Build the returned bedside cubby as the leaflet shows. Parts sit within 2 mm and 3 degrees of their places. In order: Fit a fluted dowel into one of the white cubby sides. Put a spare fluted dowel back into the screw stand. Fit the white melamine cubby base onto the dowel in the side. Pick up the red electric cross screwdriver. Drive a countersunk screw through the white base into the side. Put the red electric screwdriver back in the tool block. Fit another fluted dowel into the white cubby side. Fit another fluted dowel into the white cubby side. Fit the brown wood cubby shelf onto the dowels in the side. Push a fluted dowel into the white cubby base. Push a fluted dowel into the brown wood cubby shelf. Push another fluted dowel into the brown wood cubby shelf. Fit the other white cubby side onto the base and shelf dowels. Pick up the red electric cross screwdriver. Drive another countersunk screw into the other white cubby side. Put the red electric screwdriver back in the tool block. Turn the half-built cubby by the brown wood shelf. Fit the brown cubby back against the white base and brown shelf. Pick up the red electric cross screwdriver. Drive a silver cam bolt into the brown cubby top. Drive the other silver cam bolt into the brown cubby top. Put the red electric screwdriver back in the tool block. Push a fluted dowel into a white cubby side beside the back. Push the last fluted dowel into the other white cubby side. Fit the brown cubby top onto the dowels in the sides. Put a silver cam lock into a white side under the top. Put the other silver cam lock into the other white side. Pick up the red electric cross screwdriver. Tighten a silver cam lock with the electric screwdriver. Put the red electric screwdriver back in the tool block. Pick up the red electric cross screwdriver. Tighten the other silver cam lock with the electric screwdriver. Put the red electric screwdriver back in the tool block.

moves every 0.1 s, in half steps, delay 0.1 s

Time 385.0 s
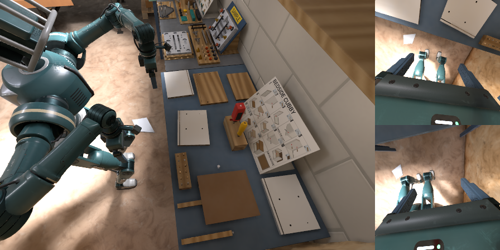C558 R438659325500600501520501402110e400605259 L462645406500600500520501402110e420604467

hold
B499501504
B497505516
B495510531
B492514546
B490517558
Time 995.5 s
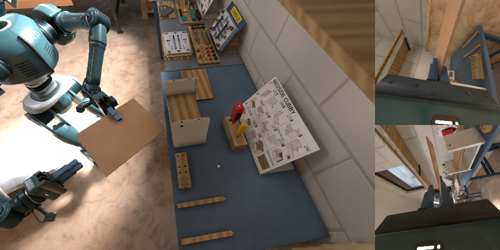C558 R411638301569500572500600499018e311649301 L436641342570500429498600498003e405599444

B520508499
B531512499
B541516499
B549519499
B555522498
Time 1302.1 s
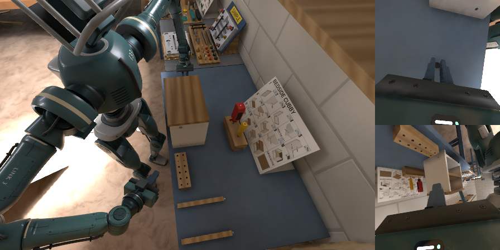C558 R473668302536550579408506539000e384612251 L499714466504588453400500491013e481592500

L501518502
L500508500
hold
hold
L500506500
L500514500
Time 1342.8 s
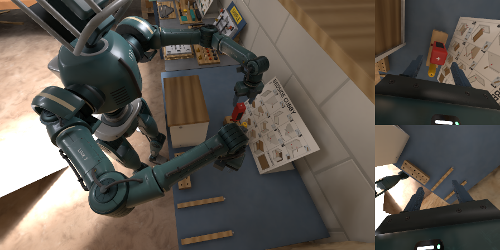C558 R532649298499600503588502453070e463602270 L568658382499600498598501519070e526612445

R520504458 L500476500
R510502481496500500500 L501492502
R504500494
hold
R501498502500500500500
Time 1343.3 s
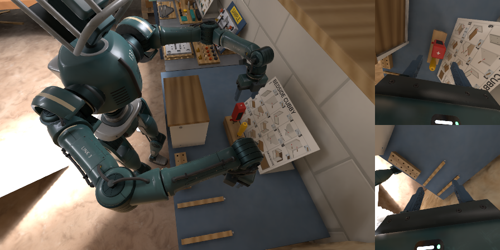C558 R535650290498600499589501454070e464602271 L568653382499600498598501519070e527611445

hold
B500500501
R500500500 B500500507
B500500518
B500500530
B500500542
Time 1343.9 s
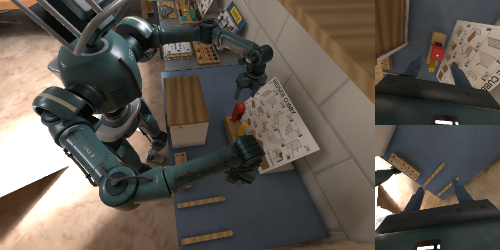C558 R540650296498600499591502459070e469602274 L567653389499600498597501524070e523611450

B501500553
B501500562
B501501569
B500501573
L498500501 B500500575
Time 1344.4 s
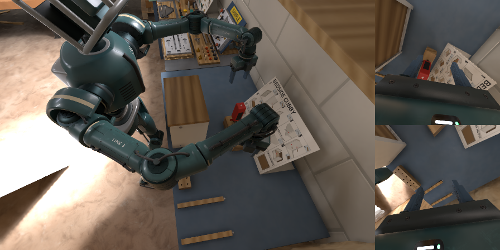C558 R557650328498600499598502481070e494602289 L562653425500600498589501546070e505611473

B501500576
B501500574
B501501569
B501501562
B500500555
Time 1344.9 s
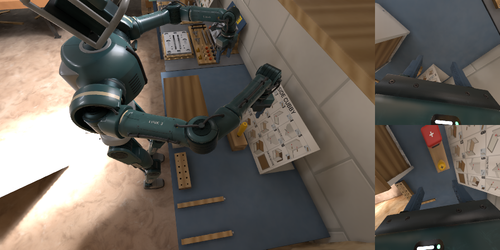C558 R566650364498600498600502506070e517602313 L547653459500600498575501566070e478611494

B500500545
B500500534
B500500521
hold
hold
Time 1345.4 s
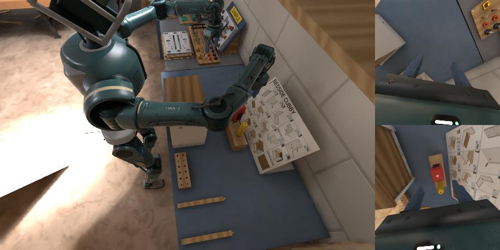C558 R567650384499600498598502519070e523602325 L536653476501600498565501576070e465611499

hold
hold
hold
R500506500
R500514500
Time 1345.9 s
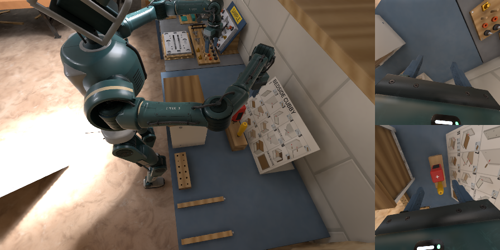C558 R567650383499600498598501519070e523602324 L536653475500600498566501575070e465611499

R500528500501498502500
R500544500499498503500
R500554500499498503500
R498560501
R499560498
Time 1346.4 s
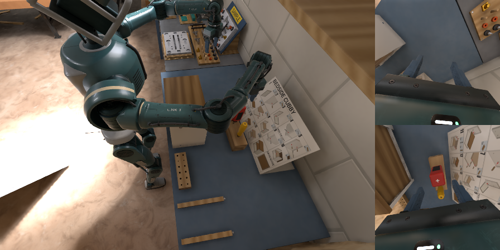C558 R567660383497600498598503520070e524608325 L536653475500600498566501575070e465611499

R499560498
R497560499
R497560499500498500500e501522504
R497556499
R499552498
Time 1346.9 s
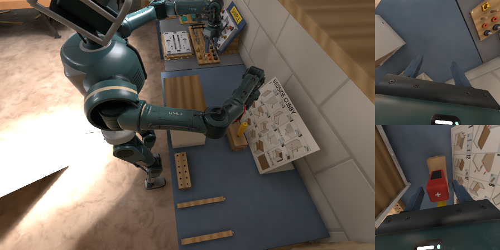C558 R567678383497600498598504521070e524615325 L536653475500600498566501575070e465612499

R499540498
R500526500
R500512500
hold
hold
